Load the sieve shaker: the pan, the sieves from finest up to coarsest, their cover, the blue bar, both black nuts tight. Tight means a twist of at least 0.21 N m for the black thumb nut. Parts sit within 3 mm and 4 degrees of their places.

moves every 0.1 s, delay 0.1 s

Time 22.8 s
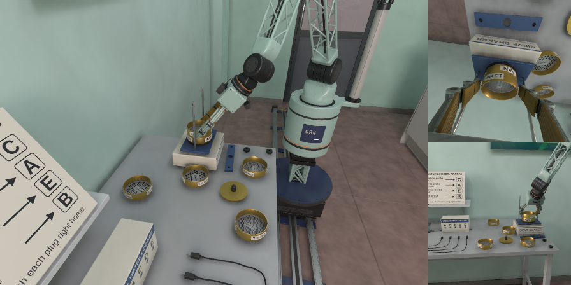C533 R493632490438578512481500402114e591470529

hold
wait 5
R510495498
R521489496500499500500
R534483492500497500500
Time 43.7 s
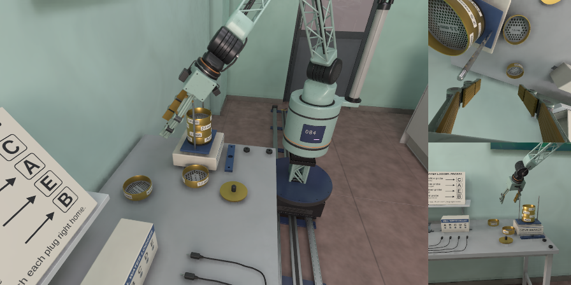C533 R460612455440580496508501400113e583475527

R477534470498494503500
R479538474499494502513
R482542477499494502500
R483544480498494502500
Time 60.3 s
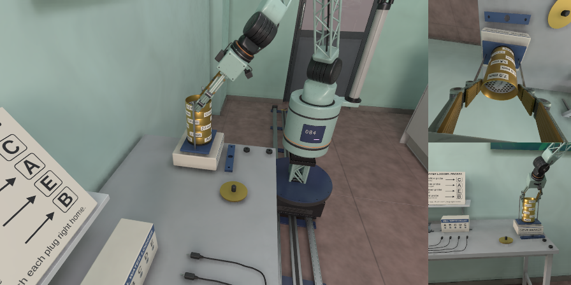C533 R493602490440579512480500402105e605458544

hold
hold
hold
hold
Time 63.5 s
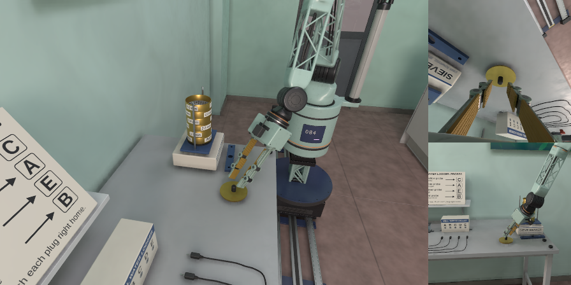C533 R527656433448581472548500412046e600481504

R495514497
R496511498
R498505498
hold
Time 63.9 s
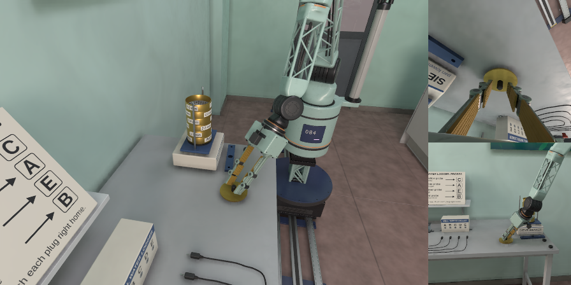C533 R525662432448581472548500412046e596486500

R500500500
R500500500500500500460
R500500500500500500460
R500500500500500500460
R500500500500500500460
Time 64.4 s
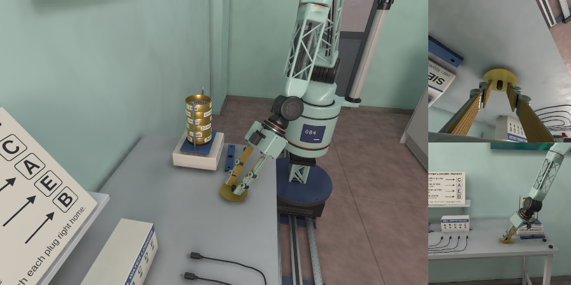C533 R525661432448581471548500412040e596487499

R500500500500500500467
hold
hold
hold
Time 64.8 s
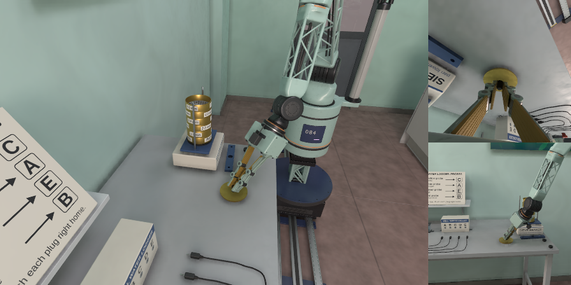C533 R525661432448581471548500412017e596487499

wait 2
R500488501
R500475504500501500500
R499461510500502500500
R497455515501503500500
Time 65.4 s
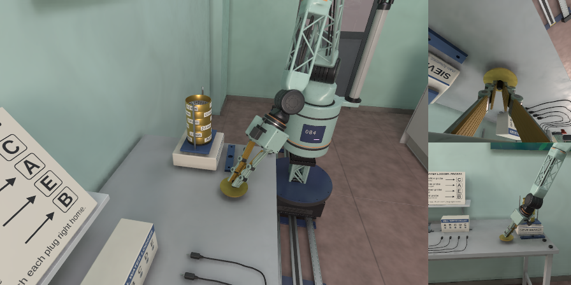C533 R525654433448580471547500412017e598483503

R496452520501504500500
R495453522501505500500
R495455524501505500500
R496455526501505500500
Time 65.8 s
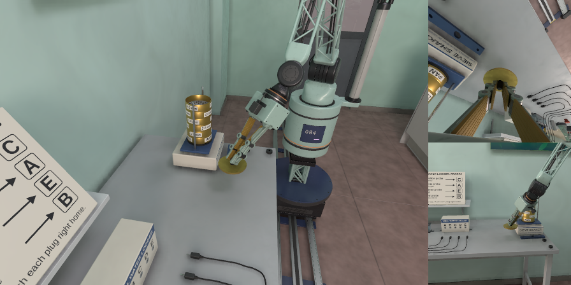C533 R523633442446580474543500410017e605470518

R495455527501506500500
R495456527501506500500
R494457527501506500500
R493457528501506500500
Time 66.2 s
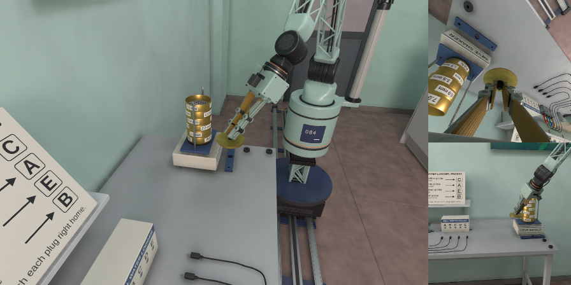C533 R522615452445581478537499407017e613459535

R493457529501506500500
R491458530501507500500
R488461532501507500500
R484466535501507501500
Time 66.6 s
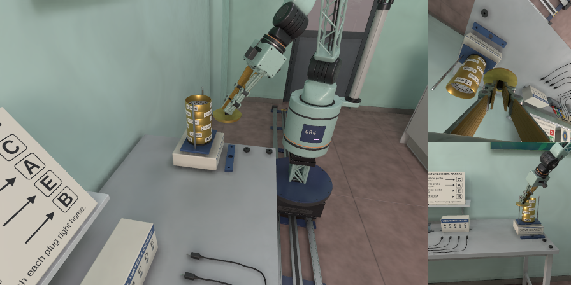C533 R518594466444581483527499404017e621451551

R478477539501507501500
R472487540501507501500
R467499536501506501500
R467505529501505501500
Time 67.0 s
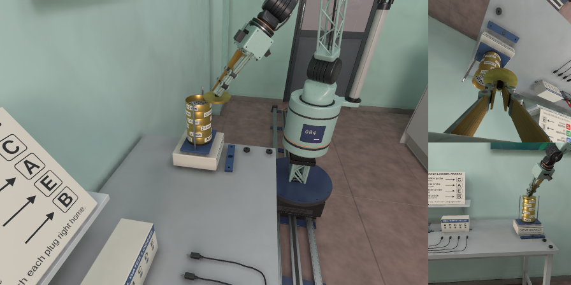C533 R508586483443581488519499402017e623448561

R472506518
R480504509
R490501504
hold
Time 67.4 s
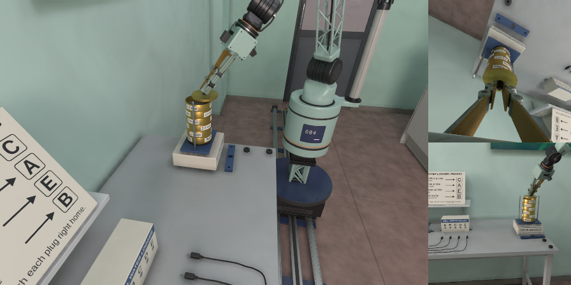C533 R497588490442581490516499401017e617449562

hold
hold
R492501501
R484503503
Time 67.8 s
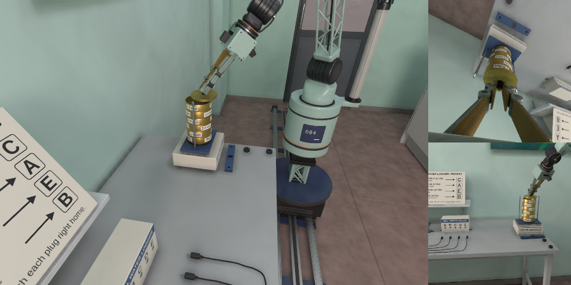C533 R497588490441580491515500401017e617449561

R484507503
R490508502
R495508500
R498508500
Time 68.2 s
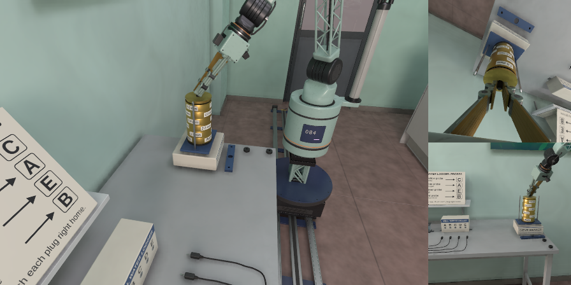C533 R491591491442581491516500401017e613451560

R500507500
R501506500
hold
hold
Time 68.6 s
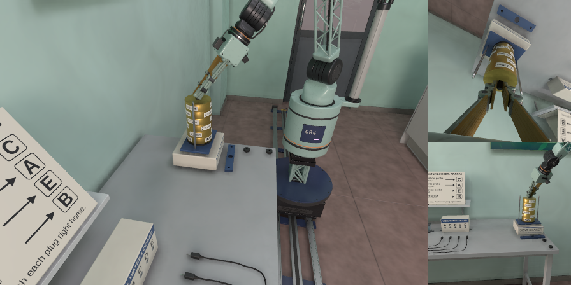C533 R491593491441580490516500401017e611452558

hold
R500500500500500500500
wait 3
R500500500500500500517
hold
hold
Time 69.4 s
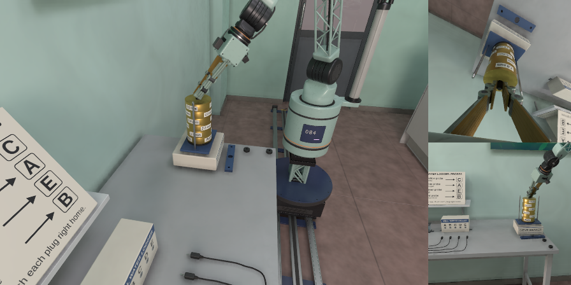C533 R491593491441580491516500401017e611452558

hold
hold
hold
R510494502500499501500
R521489503501497502500
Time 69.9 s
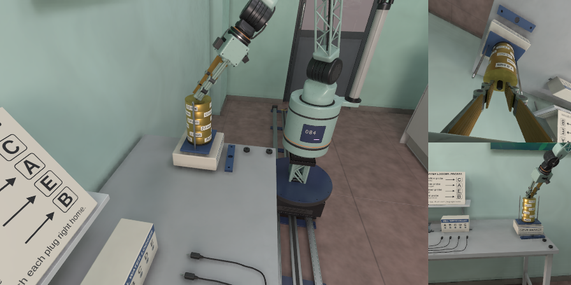C533 R491593491441580490516500401034e611452558

R531487504504493505500
R534495503507489506500
R530502502508488507500
R523509500509488508500
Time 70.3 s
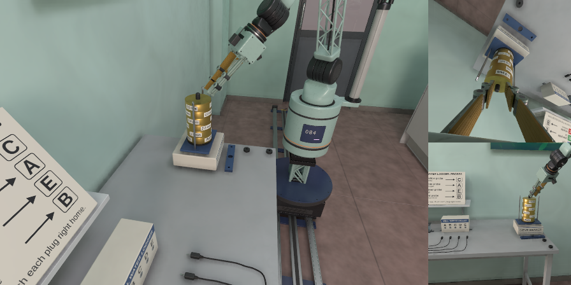C533 R505589493436576488528508404034e622448564

R518515499509487507500
R517516499507487506500
R515518499506486505500
R513520497505486504500
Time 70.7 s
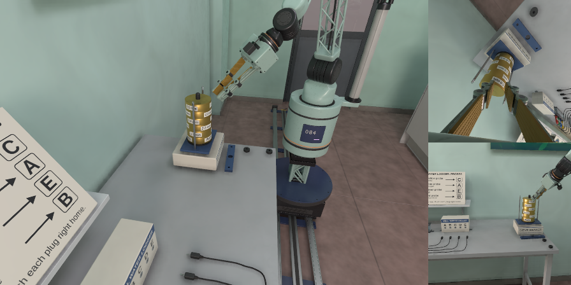C533 R513595492430570483544524413034e625447563

R512521498504487503500
R511521498503487502500
R510522497503487501500
R509524496502487499500
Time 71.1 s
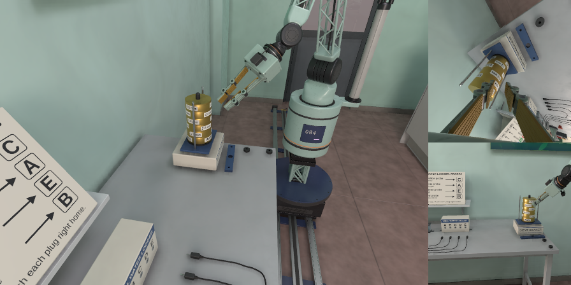C533 R518605491431567474559532426034e622448560

R509524496501487498500
R509524497500488497500
R509525496500488496500
R508524496499488495500
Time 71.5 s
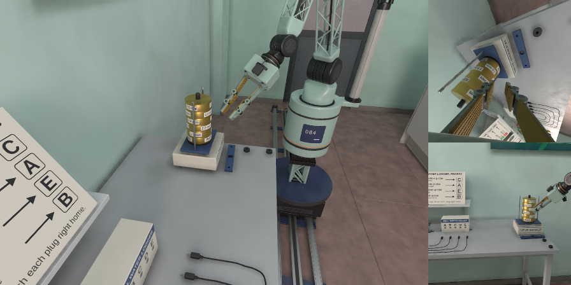C533 R522616489438569463572532438034e614451557

R508525497499488494500
R508525496499488493500
R508525496499488492500
R507525496499488492500
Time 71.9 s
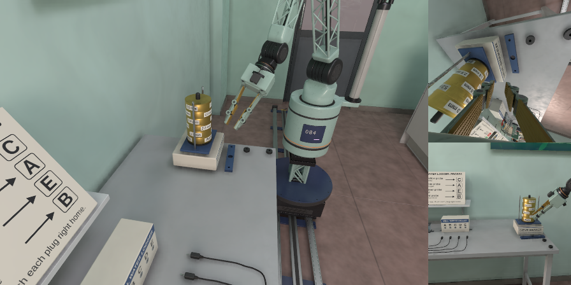C533 R526627487451573453584525452034e604455555

R507525497499488491500
R506525497499488491510
R506525497500487491500
R506526496501487491500
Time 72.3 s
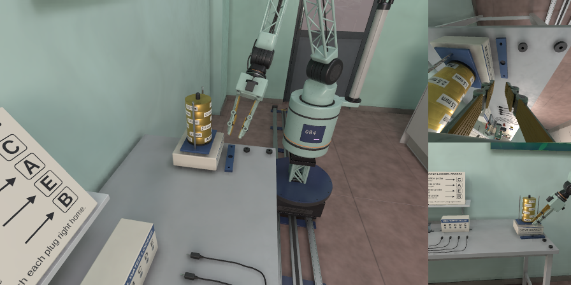C533 R529638486469578445593514467039e591460554

R506528497502487491500
R505529498502488491500
R502526499502492493500
R501520500502496496500
